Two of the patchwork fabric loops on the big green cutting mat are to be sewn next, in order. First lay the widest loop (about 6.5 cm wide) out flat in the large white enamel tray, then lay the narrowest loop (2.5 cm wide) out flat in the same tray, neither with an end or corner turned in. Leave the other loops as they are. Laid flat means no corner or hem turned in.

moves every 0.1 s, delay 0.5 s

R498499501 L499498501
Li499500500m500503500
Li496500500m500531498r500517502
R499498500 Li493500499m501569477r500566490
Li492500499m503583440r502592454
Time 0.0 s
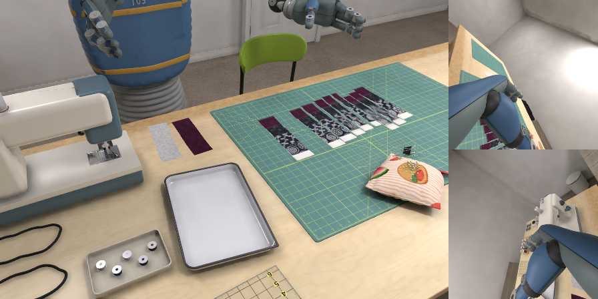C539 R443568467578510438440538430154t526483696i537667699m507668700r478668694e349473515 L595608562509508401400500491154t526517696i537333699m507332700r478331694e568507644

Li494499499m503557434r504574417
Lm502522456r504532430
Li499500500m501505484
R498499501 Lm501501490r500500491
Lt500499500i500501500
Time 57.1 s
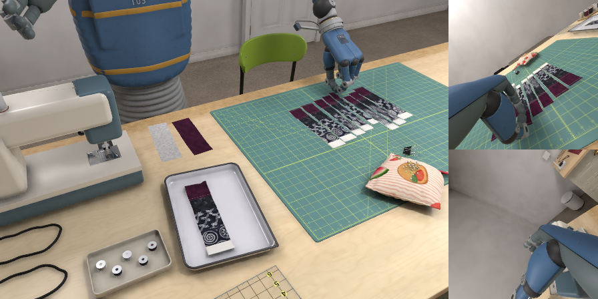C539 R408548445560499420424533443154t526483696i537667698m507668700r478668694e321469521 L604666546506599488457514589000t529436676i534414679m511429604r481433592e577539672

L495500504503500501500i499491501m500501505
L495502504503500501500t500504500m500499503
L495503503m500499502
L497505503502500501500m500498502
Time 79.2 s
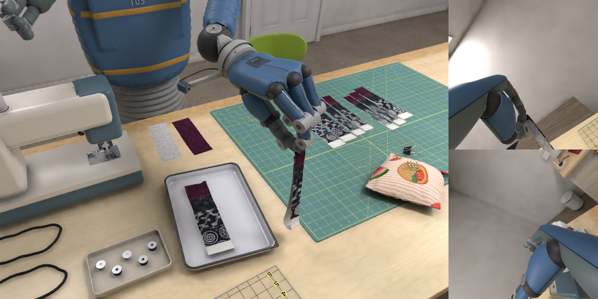C539 R408549444560499420425533443154t526483696i537667698m507668700r478668694e322469521 L535604381550572453464567565000t529436676i534416679m511428601r481431590e498553544

hold
hold
hold
hold
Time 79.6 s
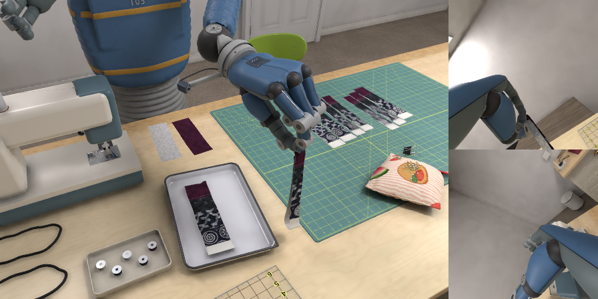C539 R408549444560499420425533443154t526483696i537667698m507668700r478668694e322469521 L535604381550572453464567565000t529436676i534416679m511428601r481431590e498553544

hold
hold
L498498504
L496498503500500499500
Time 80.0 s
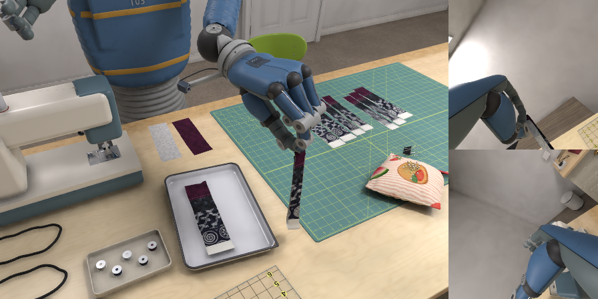C539 R408549444560499420425533443154t526483696i537667698m507668700r478668694e322469521 L535604381550572453464567565000t529436676i534416679m511428601r481431590e498553544

L491499502500501498500
L486499502499501496500
L480500501499502495500
L475500499499502494500
L470501498499503492500
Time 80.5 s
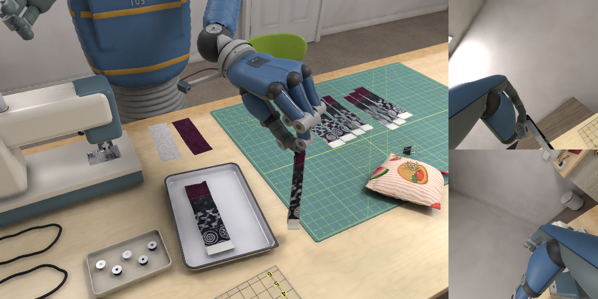C539 R408549444560499420425533443154t526483696i537667699m507668700r478668694e322469521 L535604381550572453464567565000t529436676i534416679m511428601r481431590e498553544

L466501497499503491500
L466502497499503491500
L469501498499502492500
L475500499499502493500
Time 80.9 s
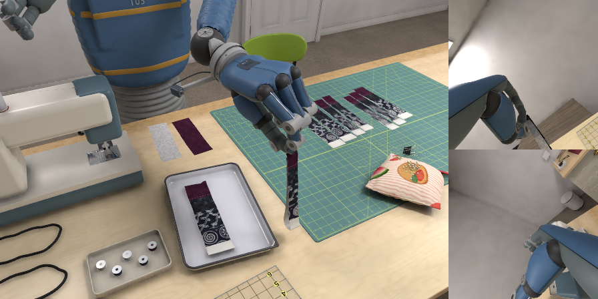C539 R408549444560499420425533443154t526483696i537667698m507668700r478668694e322469521 L530604380553570452468569565000t529436676i534416679m511428601r481431590e496554543

L480499501499502494500
L486499502
L491499503499501498500
L496498504499501499500
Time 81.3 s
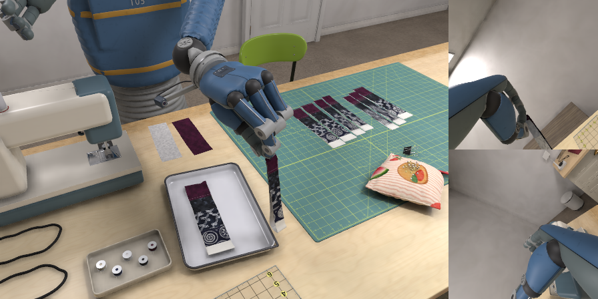C539 R408549444560499420425533443154t526483696i537667698m507668700r478668694e322469521 L520605377558564450477572566000t529436676i534416679m511428601r481431590e489557542

hold
hold
hold
hold
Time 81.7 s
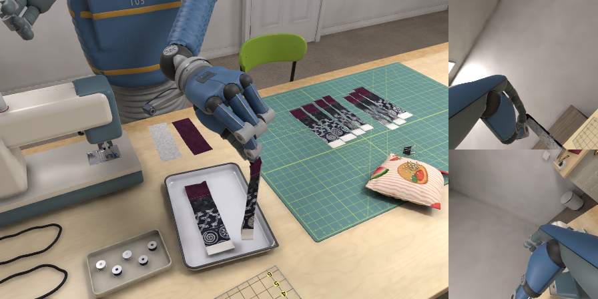C539 R408549444560499420425533443154t526483696i537667698m507668700r478668694e322469521 L513605376561560448483574565000t529436676i534417679m511428601r481431590e481561541

hold
hold
hold
hold
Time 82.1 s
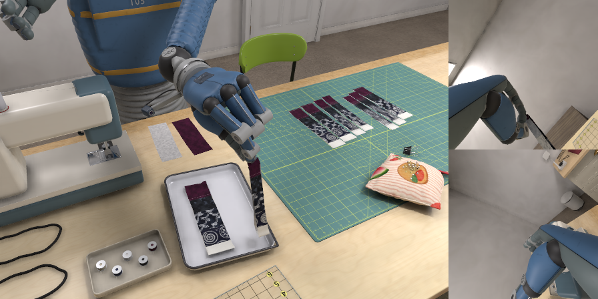C539 R408549444560499420425533443154t526483696i537667698m507668700r478668694e322469521 L513605375561559447484574565000t529436676i534417679m511428601r481431590e481561541

hold
hold
hold
hold
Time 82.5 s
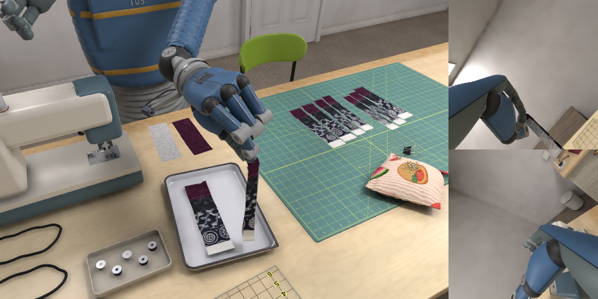C539 R408549444560499420425533443154t526483696i537667698m507668700r478668694e322469521 L513605375561560447484574565000t529436676i534417679m511428601r481431590e481561541

hold
hold
hold
hold
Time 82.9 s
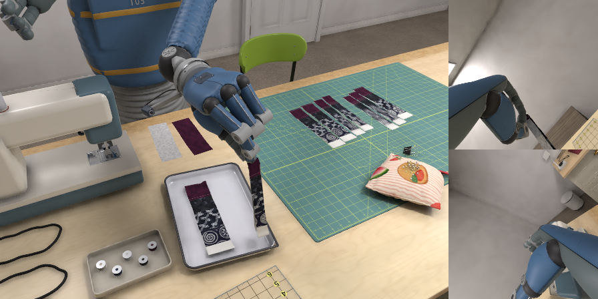C539 R408549444560499420425533443154t526483696i537667698m507668700r478668694e322469521 L513605375561560447484574565000t529436676i534417679m511428601r481431590e481561541

hold
hold
hold
hold
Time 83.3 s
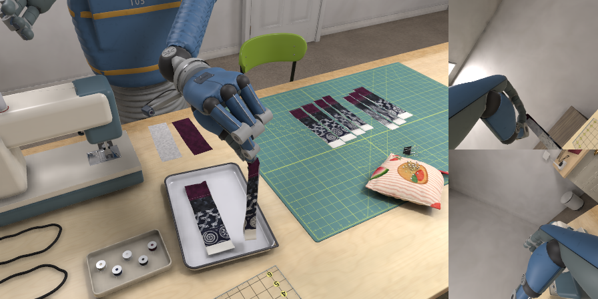C539 R408549444560499420425533443154t526483696i537667698m507668700r478668694e322469521 L513605375561560447484574565000t529436676i534417679m511428601r481431590e481561541

hold
hold
hold
hold
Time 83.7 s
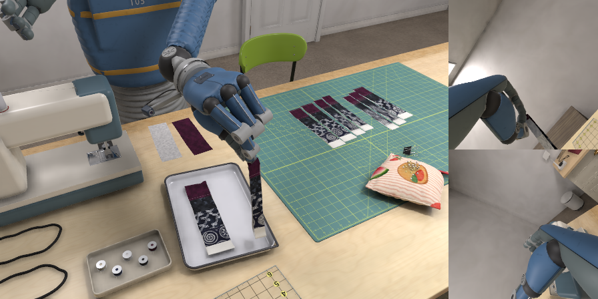C539 R408549444560499420425533443154t526483696i537667698m507668700r478668694e322469521 L513605375561560447484574565000t529436676i534417679m511428601r481431590e481561541

hold
hold
hold
hold
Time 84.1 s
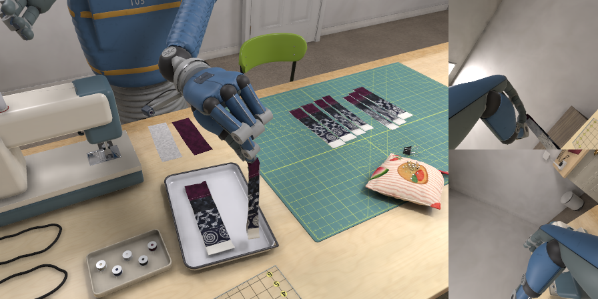C539 R408549444560499420425533443154t526483696i537667698m507668700r478668694e322469521 L513605375561560447484574565000t529436676i534417679m511428601r481431590e481561541

hold
hold
hold
hold
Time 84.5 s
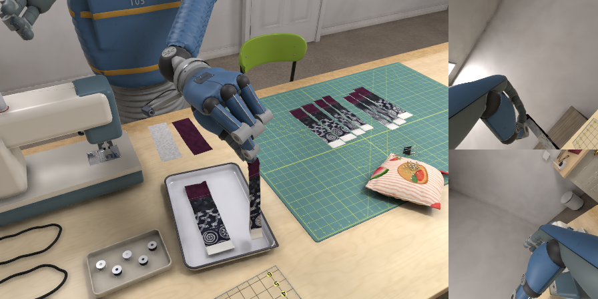C539 R408549444560499420425533443154t526483696i537667698m507668700r478668694e322469521 L513605375561560447484574565000t529436676i534417679m511428601r481431590e481561541

hold
hold
hold
hold
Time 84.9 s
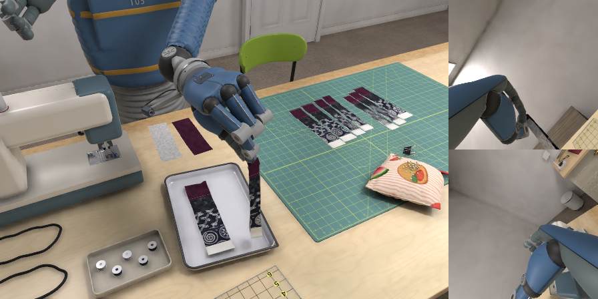C539 R408549444560499420425533443154t526483696i537667698m507668700r478668694e322469521 L513605375561560447484574565000t529436676i534417679m511428601r481431590e481561541

hold
hold
hold
hold
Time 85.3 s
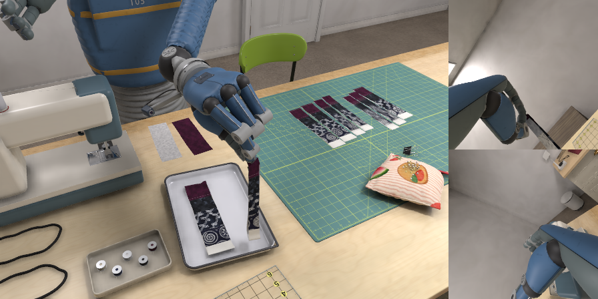C539 R408549444560499420425533443154t526483696i537667698m507668700r478668694e322469521 L513605375561560447484574565000t529436676i534417679m511428601r481431590e481561541

hold
hold
hold
hold
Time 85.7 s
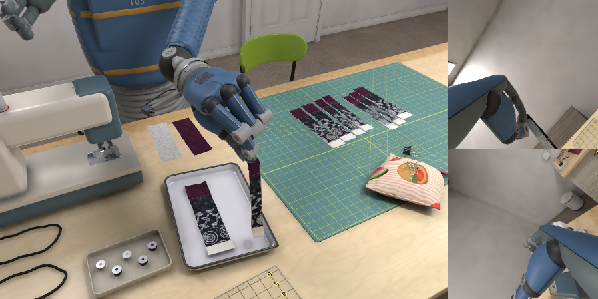C539 R408549444560499420425533443154t526483696i537667698m507668700r478668694e322469521 L513605375561560447484574565000t529436676i534417679m511428601r481431590e481561541

hold
hold
hold
hold
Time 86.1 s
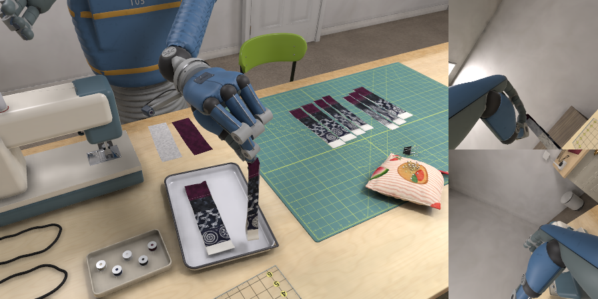C539 R408549444560499420425533443154t526483696i537667698m507668700r478668694e322469521 L513605375561560447484574565000t529436676i534417679m511428601r481431590e481561541

hold
hold
hold
hold
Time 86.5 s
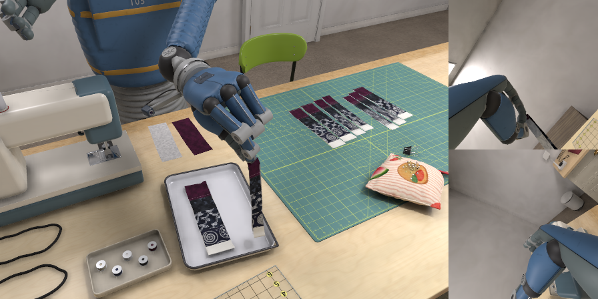C539 R408549444560499420425533443154t526483696i537667698m507668700r478668694e322469521 L513605375561560447484574565000t529436676i534417679m511428601r481431590e481561541

hold
hold
hold
hold
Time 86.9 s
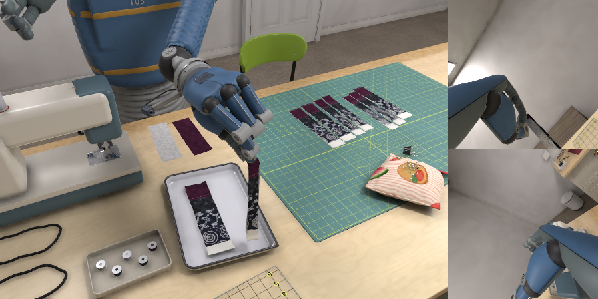C539 R408549444560499420425533443154t526483696i537667698m507668700r478668694e322469521 L513605375561560447484574565000t529436676i534417679m511428601r481431590e481561541

hold
hold
hold
hold
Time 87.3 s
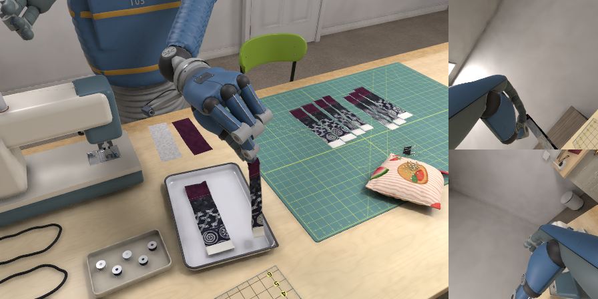C539 R408549444560499420425533443154t526483696i537667698m507668700r478668694e322469521 L513605375561560447484574565000t529436676i534417679m511428601r481431590e481561541

hold
hold
hold
hold
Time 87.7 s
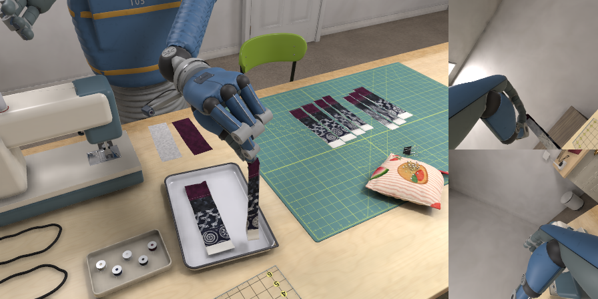C539 R408549444560499420425533443154t526483696i537667698m507668700r478668694e322469521 L513605375561560447484574565000t529436676i534417679m511428601r481431590e481561541

hold
hold
hold
hold
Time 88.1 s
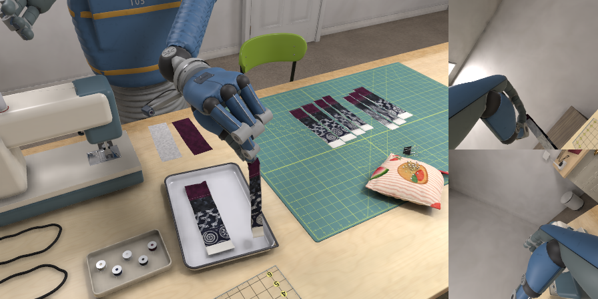C539 R408549444560499420425533443154t526483696i537667698m507668700r478668694e322469521 L513605375561560447484574565000t529436676i534417679m511428601r481431590e481561541

hold
hold
hold
hold
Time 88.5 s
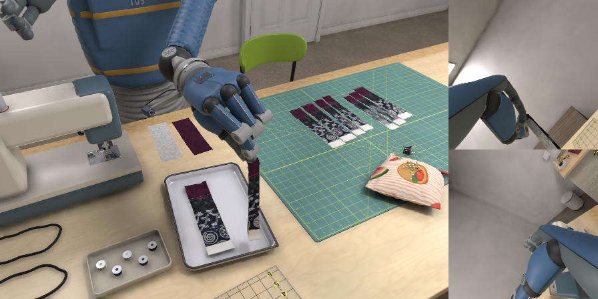C539 R408549444560499420425533443154t526483696i537667699m507668700r478668694e322469521 L513605375561560447484574565000t529436676i534417679m511428601r481431590e481561541

hold
hold
hold
hold
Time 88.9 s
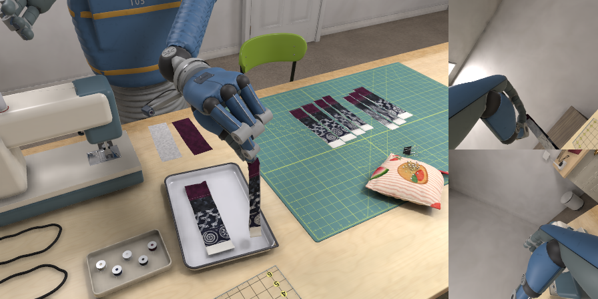C539 R408549444560499420425533443154t526483696i537667698m507668700r478668694e322469521 L513605375561560447484574565000t529436676i534417679m511428601r481431590e481561541

hold
hold
hold
hold
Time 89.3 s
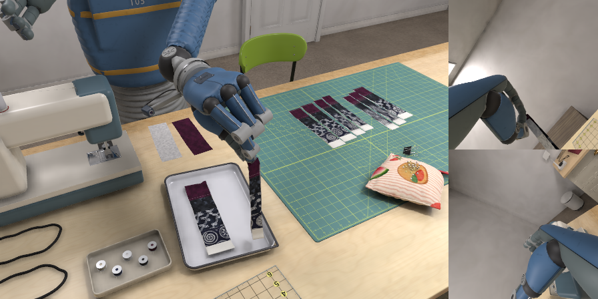C539 R408549444560499420425533443154t526483696i537667698m507668700r478668694e322469521 L513605375561560447484574565000t529436676i534417679m511428601r481431590e481561541

hold
hold
hold
hold
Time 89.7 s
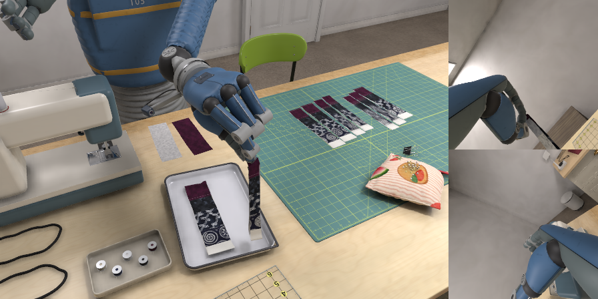C539 R408549444560499420425533443154t526483696i537667698m507668700r478668694e322469521 L513605375561560447484574565000t529436676i534417679m511428601r481431590e481561541

hold
hold
hold
hold
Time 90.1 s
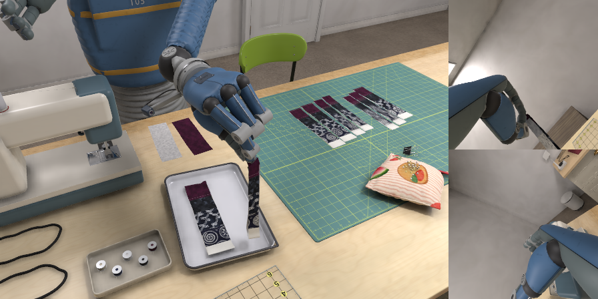C539 R408549444560499420425533443154t526483696i537667698m507668700r478668694e322469521 L513605375561560447484574565000t529436676i534417679m511428601r481431590e481561541

hold
hold
hold
hold
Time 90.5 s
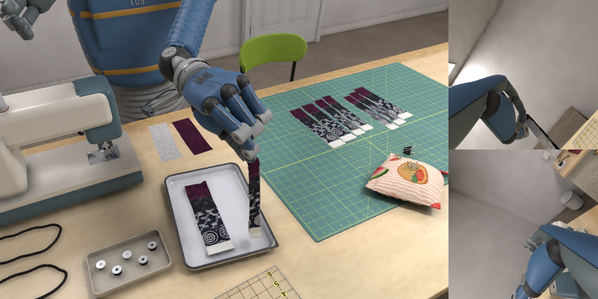C539 R408549444560499420425533443154t526483696i537667698m507668700r478668694e322469521 L513605375561560447484574565000t529436676i534417679m511428601r481431590e481561541

hold
L498500506
L496503506500501500500
L494506505
